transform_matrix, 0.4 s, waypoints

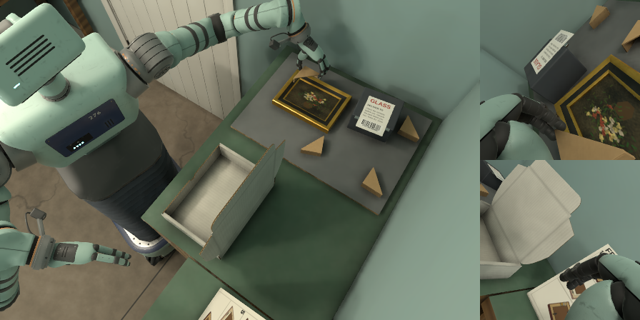R 443 -124 177, 24 24 -94, 66 67 34, 81, tips 13 -10 103, 18 89 104, 3 90 105. L 319 620 89, 1 -1 -100, -92 -40 -1, 52, tips 13 -8 105, 18 -72 105, 3 -72 105. Base. Camera 752 43 925, -37 24 -90, 63 77 -5
right matrix: -0.709 0.662 0.241 0.443 0.705 0.667 0.242 -0.124 -0.001 0.342 -0.940 0.177; gripper: 0.081; thumb: 0.013 -0.010 0.103; index: 0.018 0.089 0.104; middle: 0.003 0.090 0.105
left matrix: 0.397 -0.918 0.009 0.319 -0.918 -0.397 -0.006 0.620 0.009 -0.006 -1.000 0.089; gripper: 0.052; thumb: 0.013 -0.008 0.105; index: 0.018 -0.072 0.105; middle: 0.003 -0.072 0.105
base: 0.000 0.000 0.000

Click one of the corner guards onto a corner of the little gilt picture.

right matrix: -0.709 0.663 0.241 0.444 0.705 0.667 0.241 -0.124 -0.001 0.341 -0.940 0.176
left matrix: 0.449 -0.894 -0.008 0.276 -0.894 -0.449 -0.001 0.638 -0.003 0.008 -1.000 0.070; gripper: 0.048; thumb: 0.013 -0.010 0.105; index: 0.018 -0.071 0.106; middle: 0.003 -0.071 0.105
